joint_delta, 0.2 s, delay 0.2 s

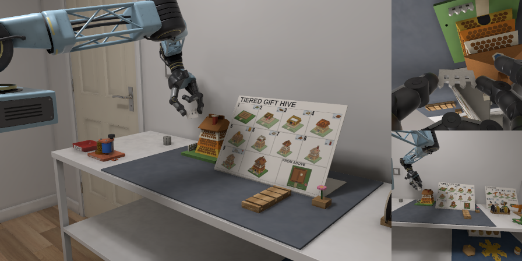R joints 17 79 71 69 92 -100 -113, 856 73 204, -7 -46 -89, 95 -30 8, 48, tips 0 -36 176, 30 56 178, 0 35 179, -30 -25 119. Torso joints 661. Camera -246 -942 443, 73 65 -22, 66 -75 -2

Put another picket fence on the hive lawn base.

R399544451319432559315486t500503499i500500500m500494499r500500501
